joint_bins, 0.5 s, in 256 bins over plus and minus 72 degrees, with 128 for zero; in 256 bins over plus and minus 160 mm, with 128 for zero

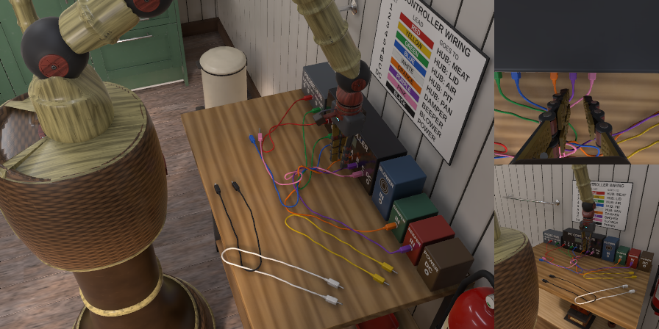R joints 5 60 2 90 0 28 -8, 679 -62 92, 0 0 -100, 5 -100 0, 22. Torso joints 409. Base. Camera 160 -952 1088, 19 68 -71, 96 -29 -3

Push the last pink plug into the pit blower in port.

109 117 136 144 127 116 96 42 128 128 128 128
